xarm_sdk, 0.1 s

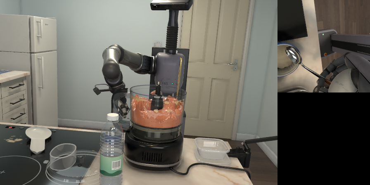R 594 -172 79, 37 51 -77, -84 -17 -51, 0, tips 15 31 90, 16 43 91, 6 38 55, -8 35 48. Camera 1597 -39 408, -97 -9 -21, -10 99 5
arm.set_servo_cartesian([593.9, -172.1, 79.3, -146.4, 21.8, -65.0])
arm.set_gripper_position(0)
arm.move_thumb(14.8, 31.4, 90.1)
arm.move_index(16.0, 43.2, 91.0)
arm.move_middle(5.7, 37.5, 54.6)
arm.move_ring(-8.5, 35.1, 48.2)

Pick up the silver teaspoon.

arm.set_servo_cartesian([593.8, -172.2, 60.8, -146.3, 20.1, -63.6])
arm.move_thumb(15.0, 33.8, 88.4)
arm.move_index(16.4, 41.4, 89.2)
arm.move_middle(5.7, 37.6, 54.7)
arm.move_ring(-8.4, 34.9, 48.5)
